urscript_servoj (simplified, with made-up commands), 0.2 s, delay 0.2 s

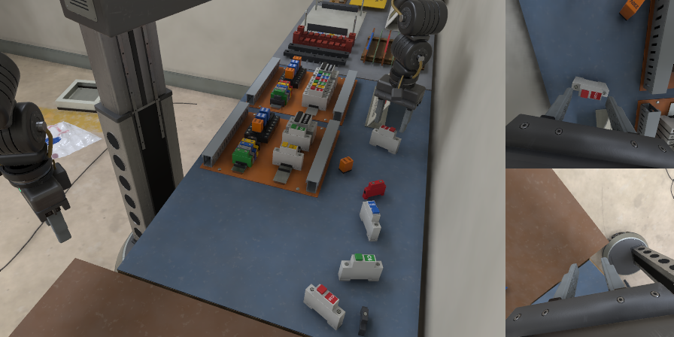R joints 94 80 -120 130 -69 -16 -126, 301 -459 173, 0 0 -100, -99 13 0, 42. L joints 77 35 -106 72 -65 -3 39, 566 343 88, 0 0 -100, -100 -2 0, 61. Torso joints 919. Base. Camera 855 -594 712, -48 58 -66, 77 64 1
right: servoj([1.6351, 1.3935, -2.0907, 2.2711, -1.2048, -0.2789, -2.1921])
right: rq_move(158)
left: servoj([1.3471, 0.6133, -1.8435, 1.2554, -1.1343, -0.0536, 0.6804])
left: rq_move(113)
set_torso([0.919])
set_base([0.000, 0.000, 0.0000])

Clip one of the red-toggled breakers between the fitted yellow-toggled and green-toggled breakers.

right: servoj([1.6353, 1.3946, -2.0908, 2.2724, -1.2049, -0.2797, -2.1919])
left: servoj([1.2956, 0.5953, -1.8481, 1.1988, -1.0807, -0.0620, 0.6521])
left: rq_move(180)
set_base([0.000, 0.000, 0.0003])
